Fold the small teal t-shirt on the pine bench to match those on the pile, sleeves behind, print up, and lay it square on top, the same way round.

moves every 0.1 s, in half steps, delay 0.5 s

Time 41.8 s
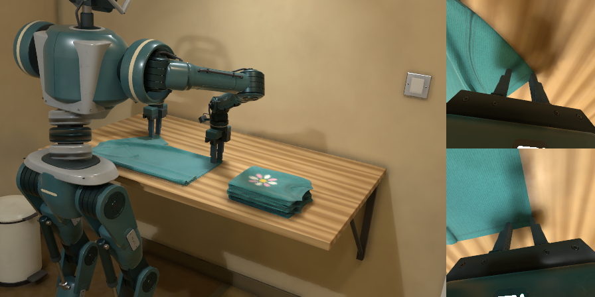C520 R505680709499600499548501588036e528590646 L441680768500600500548500588037e376597741

R500506500 L500506500
R500506500 L500506500
R500508500 L500506500501500499497
R500508500 L500508500500500500496
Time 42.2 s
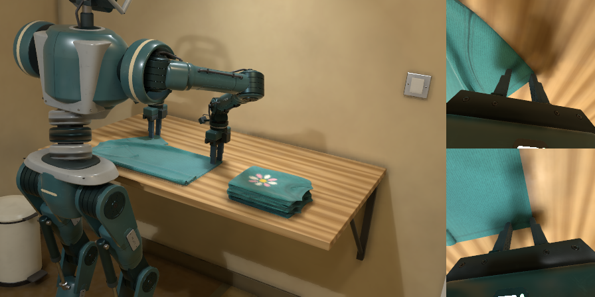C520 R505681709499600500548501588036e528590647 L441681768500600500548500588037e377598741

R500508500 L500508500500500500509
hold
R500508500500500500497
R500508500500500500490
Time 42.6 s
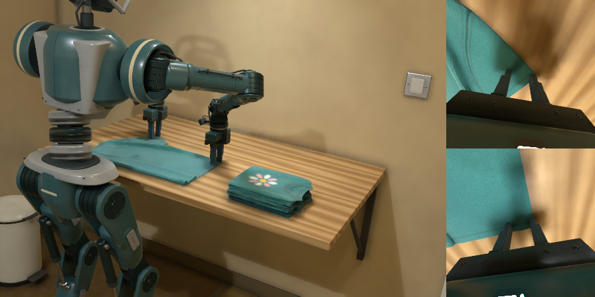C520 R505683709499600500548501588036e528591647 L441682768500600500548500588037e377598741

hold
R501508499500500500509
hold
hold
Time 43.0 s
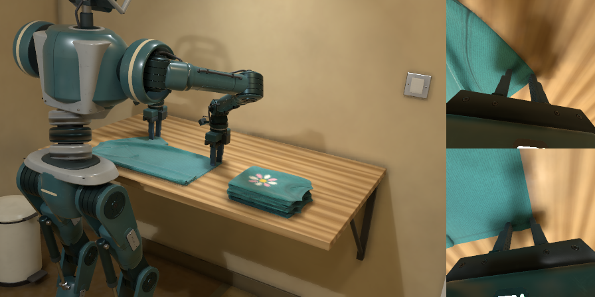C520 R505683709500600500548500588034e528591647 L441682768500600500548500588036e377598741

R499508499
hold
hold
R500508497500498500496 L497508500500500500496
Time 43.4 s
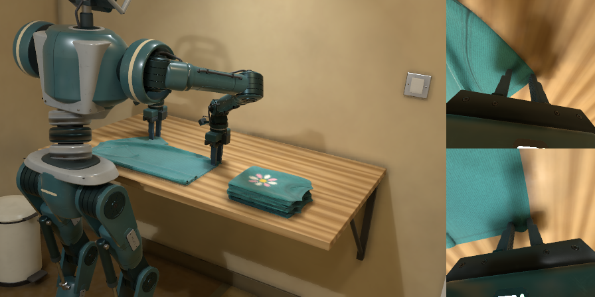C520 R505683709500600500548500588035e528591647 L441682768500600500548500588036e377598741

R498508496
R497506494500500500495 L499508499499500501492
L499506499
R498508496499500501496 L499506499500500500496
R498508493 L499508499
R498506493500500500496 L499508499500500500496
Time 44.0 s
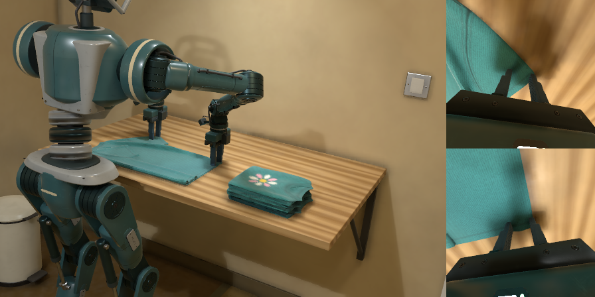C520 R505683709500600500547500588032e528591647 L441682768500600500548500588032e377598741

R498508493 L497508497
R497508494500500500496 L497508497499500501496
hold
R497508494499500501496 L499506499500500500495
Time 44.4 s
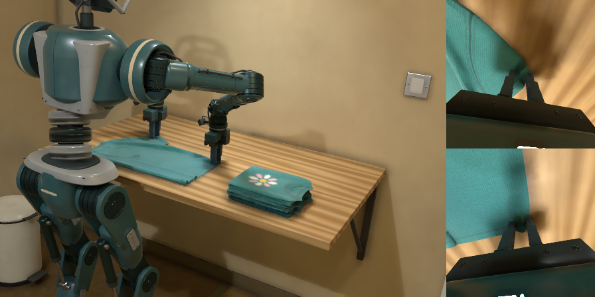C520 R504683708499600500547500588023e528591646 L441682768500600500548500588024e377598741

R498508493 L497508497
R498508493499500499497 L497508497500500500497
R497508492
R497508494499500501497 L499508499499500501497
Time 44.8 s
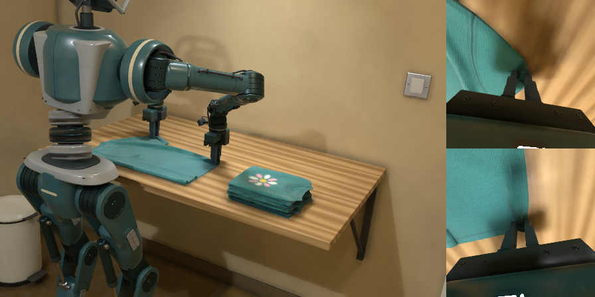C520 R504683707500600500547500588015e528591646 L441682767500600500548500588016e376598741

R497508494 L497506497
R497508494
L499508499
R498506496
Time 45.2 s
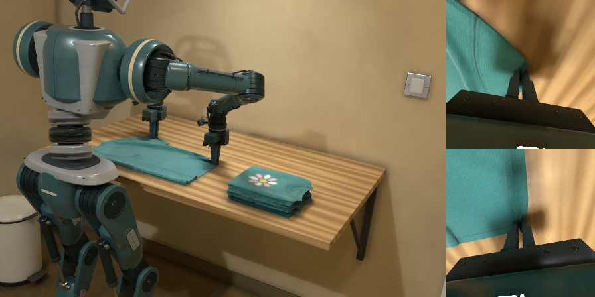C520 R504683707500600500547500588008e529591645 L440682767501600500548499588008e376598741

hold
R500508497
hold
hold
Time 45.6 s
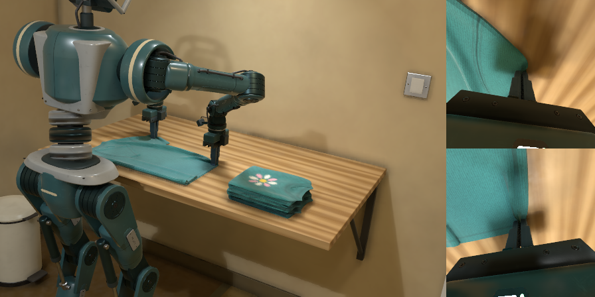C520 R503683706499600500547500588004e529591645 L440682767500600500548500588002e376598741

hold
hold
hold
hold
hold
hold
hold
hold
hold
hold
hold
hold
hold
R500506497
hold
R500508497
L499506499
hold
L499508499
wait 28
R500504497499500499500 L499502499
R500502497 L499496499501502501500
R500498497501502499500 L499490499
R500496497 L499482499
R499492499501500499500 L497474497501498499500
R499490499501500499500 L497470494
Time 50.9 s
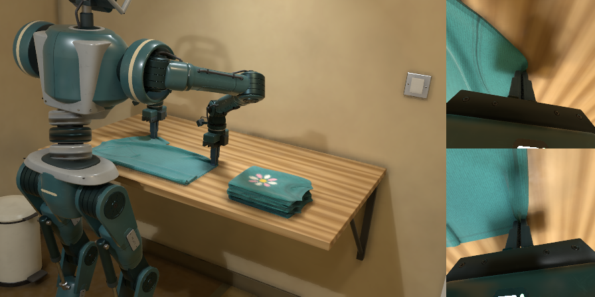C520 R503683706500600500547500588004e529591645 L440682767500600500548500588002e375598741

R499488499501500499500 L494466492503500500500
R498488496504500498500 L493464487503500500500
R497488494 L493464485503500497500
R497488494503500497500 L491464480503500497500
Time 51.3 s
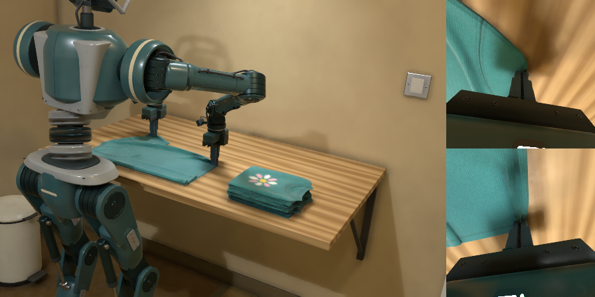C520 R503682705501600501548499588004e529590644 L440679766500600501548499588002e374596742

R497488494 L488466478
R496488493501500499500 L487468476503500500500
R496488493504500498500 L485470472
R496490493 L485472469503500497500
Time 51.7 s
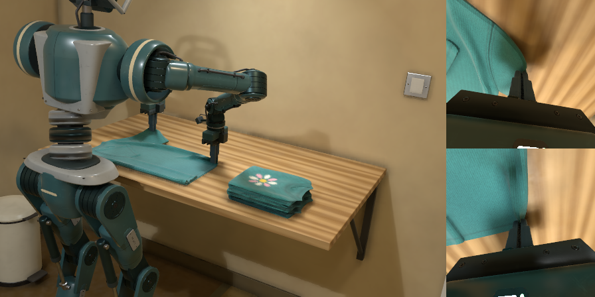C520 R503679704502600503548497588004e530589642 L438671764501600503548497588002e369591744

R496492490503500500500 L482474466
R496492490501500499500 L482476466503500500500
R494492489503500497500 L481478465503500500500
R494492489 L479482464
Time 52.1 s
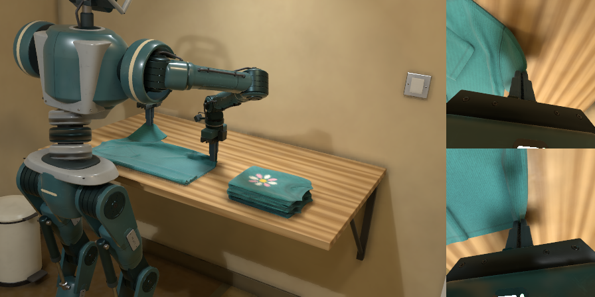C520 R502676703503600505548494588004e531587641 L436664759502600505548494588002e363587745

R494494489504500498500 L479484461503500497500
R493494490 L478488459
R494496489503500500500 L476490458503500500500
R494496489503500497500 L476492458503500500500
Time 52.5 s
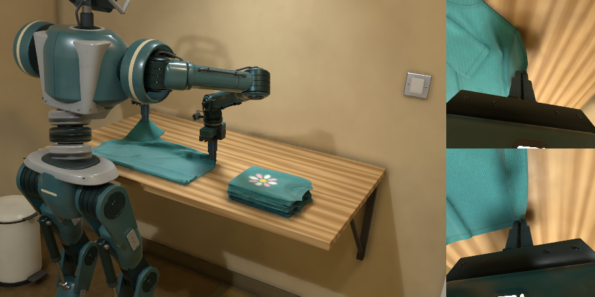C520 R501675701504600507548492587004e532586638 L432659751503600508548492587002e357584746

R493498487503500497500 L478496457e482492499
R493498487 L478500457503500497500e484490499
R494500489503500500500 L478502459e486500497
R494502489504500498500 L476504458501500499500e486504497
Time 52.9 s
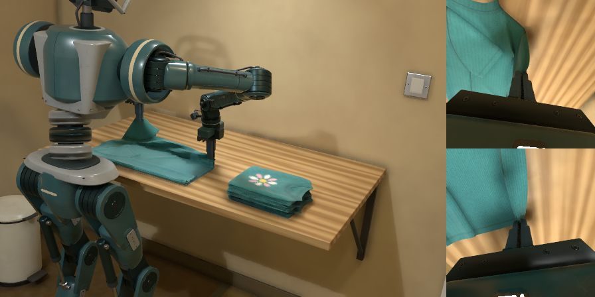C520 R499673699505599509548490587004e533586636 L427656743505599510548489587002e352582746

R493502487 L478506459503500500500
R493504487503500497500 L478512459503500500500
R496502490 L479514461501500499500
R494504489503500497500 L479516461503500497500
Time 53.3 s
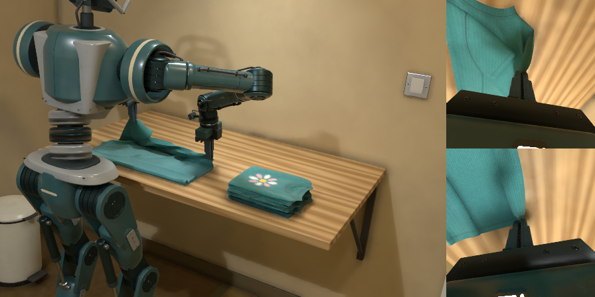C520 R498673696506599511548487587004e534586634 L422656734506599512547487587002e348581745

R494506489 L479520464
R493506490503500500500 L481522465503500500500
R496506493504500498500 L484524468503500500500
R497508492 L485524469504502498500
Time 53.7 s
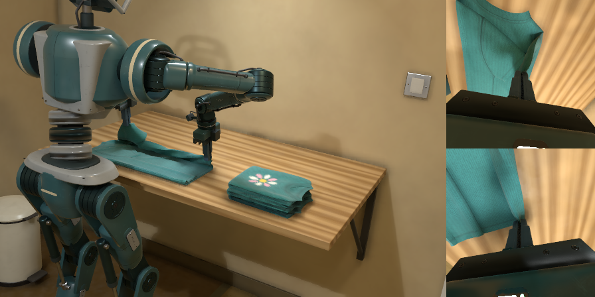C520 R497673694508599513547485587004e534586632 L418658725507599513547485587002e346582745

R497508492501500499500 L487524476
R497506494501500499500 L487524479501500499500
R498506496 L490520485501500499500
R498506496503500500500 L493516487501500499500
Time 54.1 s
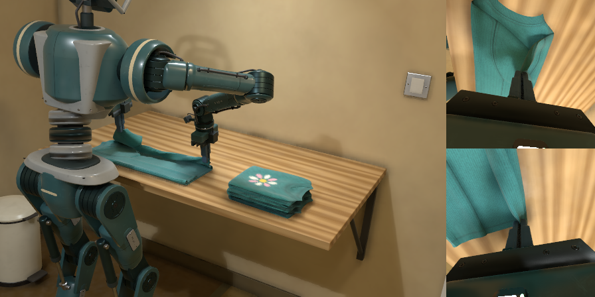C520 R495674692509598516547482586004e534587631 L414662718508598516547483586002e346586744

L497514492
R499502499501500499500 L497512494
hold
L499502499
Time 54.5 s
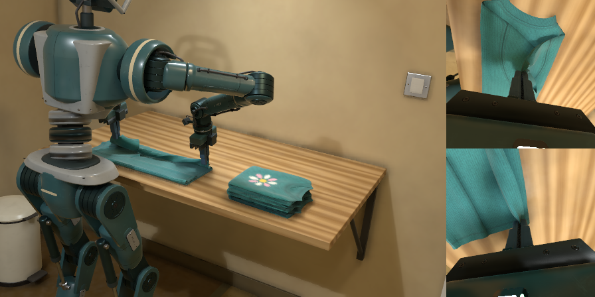C520 R495676690510598517547481586004e534588630 L411667713509598517547480586002e346590744

hold
hold
hold
R500500500 L500498500501500499500
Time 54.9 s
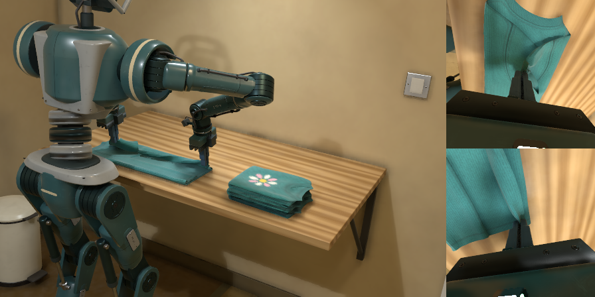C520 R495676690510598518547480586004e534588630 L410669712509598518547480586002e346592744

hold
hold
hold
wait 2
R500500500501500499500 L500504500503500500500
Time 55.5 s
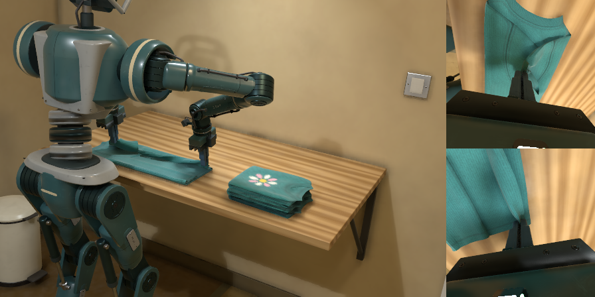C520 R495676690510598518547480586004e534588630 L410669712510598518547479586002e346592744

R500502500504500498500 L499508499504500498500
R500502497506500497500 L497512497506500497500
R500502497508500497500 L497512494508500497500
R500500500510500496500 L497514494510500496500
R500502500508500494500 L498514496508500494500
R499502499508500494500 L497514494508500494500
R499502499508500494500 L497512494510500496500e510512498
